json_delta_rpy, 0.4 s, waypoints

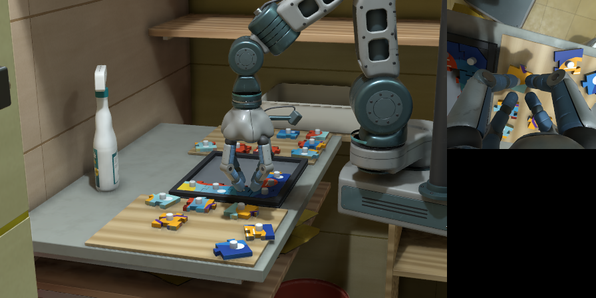R 303 296 87, 0 -1 -100, 27 96 -1, 24, tips 0 -22 158, 21 0 158, 0 21 157, -21 0 157. Base. Camera -466 1528 614, 53 -79 -30, -83 -55 -2

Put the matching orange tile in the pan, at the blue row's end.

{"arm": {"position": {"x": 6.6, "y": 65.5, "z": -0.6}, "rotation": {"roll": 0.5, "pitch": 0.0, "yaw": 2.8}, "thumb": {"thumb_x": 0.0, "thumb_y": 0.7, "thumb_z": -0.2}, "index": {"index_x": 0.0, "index_y": 0.0, "index_z": -0.3}, "middle": {"middle_x": 0.0, "middle_y": 0.4, "middle_z": -0.3}, "ring": {"ring_x": -0.3, "ring_y": 0.0, "ring_z": 0.1}}}
